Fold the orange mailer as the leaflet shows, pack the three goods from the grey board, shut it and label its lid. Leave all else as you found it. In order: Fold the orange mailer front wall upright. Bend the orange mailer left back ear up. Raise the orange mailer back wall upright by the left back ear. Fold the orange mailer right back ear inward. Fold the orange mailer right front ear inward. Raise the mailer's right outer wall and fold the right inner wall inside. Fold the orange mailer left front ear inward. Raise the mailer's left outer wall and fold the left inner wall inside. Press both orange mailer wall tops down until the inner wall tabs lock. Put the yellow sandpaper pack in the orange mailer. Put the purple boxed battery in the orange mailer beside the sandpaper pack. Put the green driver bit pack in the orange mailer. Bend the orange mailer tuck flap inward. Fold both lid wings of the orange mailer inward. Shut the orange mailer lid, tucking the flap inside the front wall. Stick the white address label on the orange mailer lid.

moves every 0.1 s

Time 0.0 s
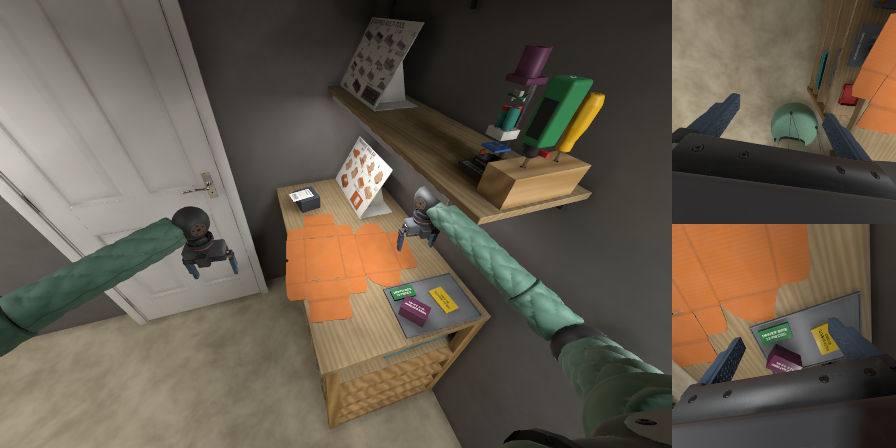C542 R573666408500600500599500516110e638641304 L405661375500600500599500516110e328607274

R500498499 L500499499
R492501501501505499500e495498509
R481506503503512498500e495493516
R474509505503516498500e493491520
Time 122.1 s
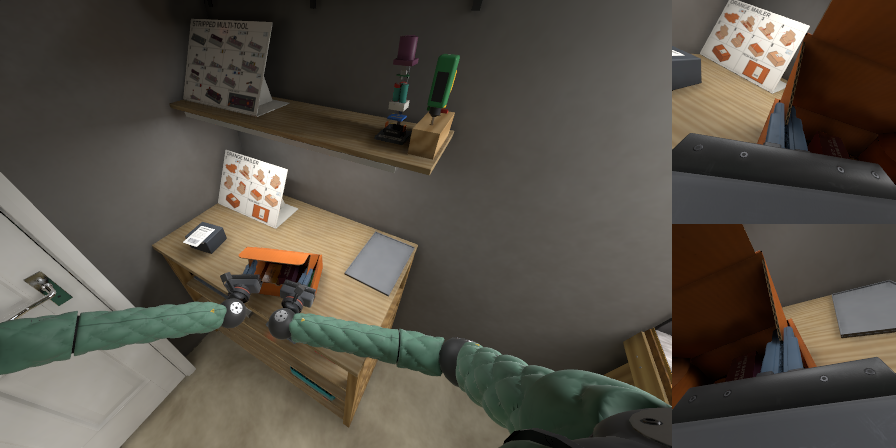C542 R477681395529504596595510470002e582667309 L424681406508503600599490493002e337606289

hold
hold
R502498499500501500516
hold
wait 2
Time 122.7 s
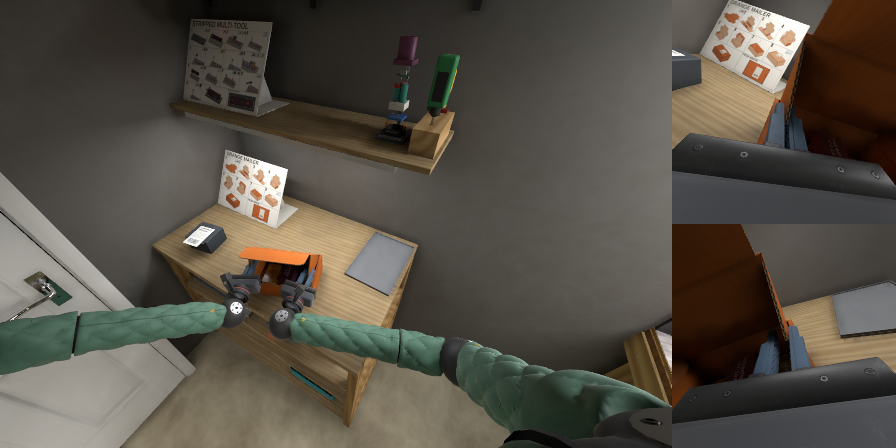C542 R478681395529504595595510470019e583667309 L424681406507503600599490493002e337607288

R500498495
R495497477
R493496458499500499500e496508488
R500491457496496496500e511503491
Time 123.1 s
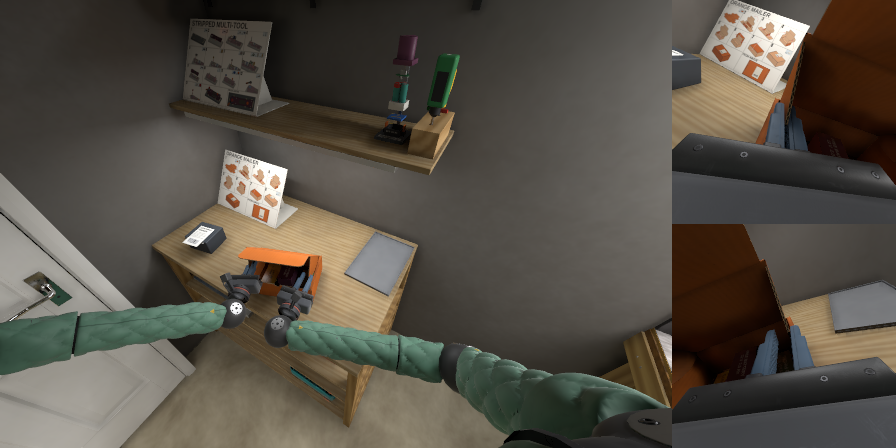C542 R475680386530505595595510470018e582669305 L424681405508503600599490493002e337607288

R511484468492491493500e528495497
R519481478489489491500e537490502
R521481484489489491500e536487505
R518480488489489491500e534484509 L501500499
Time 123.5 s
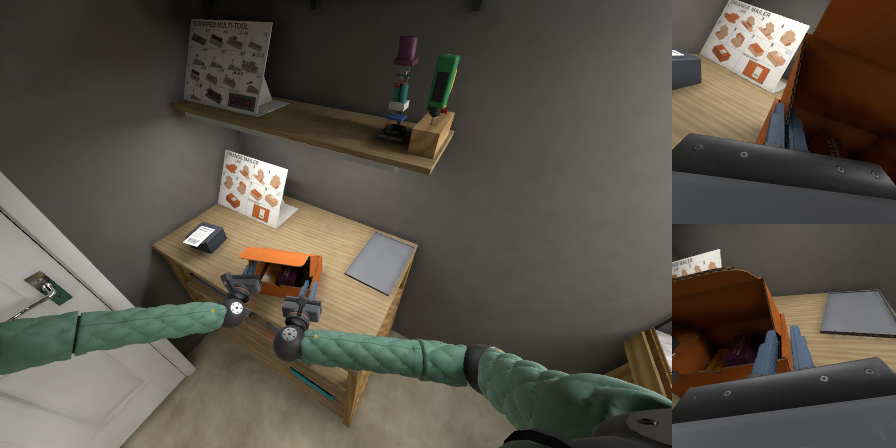C542 R482673375517516597599494484018e597665305 L424681406508503600599490493002e337607289

R513479493489489491500
R509475498488488490500
R504473503489488491500
R502471506489489491500e512479524
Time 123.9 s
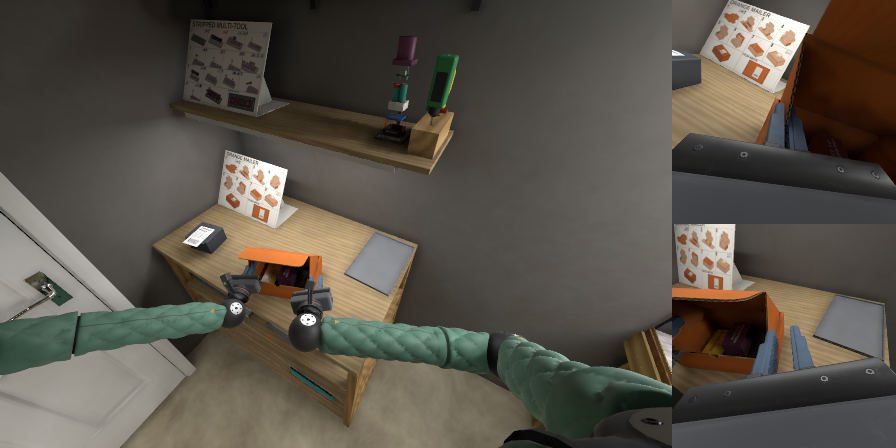C542 R485665374504530595598481502018e608657310 L423681406508503600599490493002e336607289

R500471508489489491500e507477528
R499470509488489490500e506476528
R499470509488488491500e504476527
R499470509488488491500e503475527
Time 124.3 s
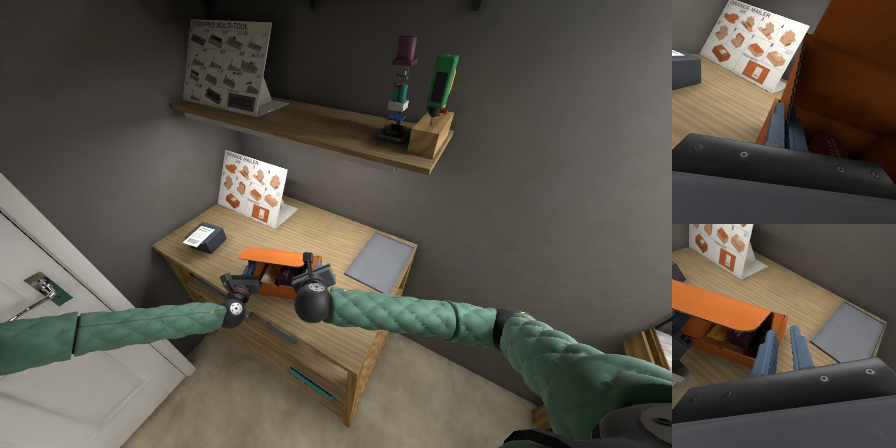C542 R484651378493548587591468525018e612648321 L423681406508503600599490493002e336607288

R499471509488488490500e500475528
R496474509488489490500e495475528
R492479508488489491540e491477527
R487484509489489491540
